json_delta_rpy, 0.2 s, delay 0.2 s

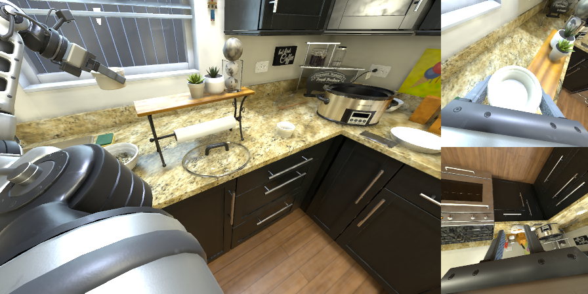R 390 -340 284, 68 19 -71, -27 96 0, 40. L 157 700 321, 74 19 -65, 26 -97 1, 86. Base. Head 52 36. Camera 94 69 438, 50 64 -59, 79 -62 0

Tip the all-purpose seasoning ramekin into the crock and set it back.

{"left": {"position": {"x": -2.8, "y": 36.4, "z": -36.0}, "rotation": {"roll": -0.1, "pitch": 0.3, "yaw": 5.0}, "grip": 0.65}}
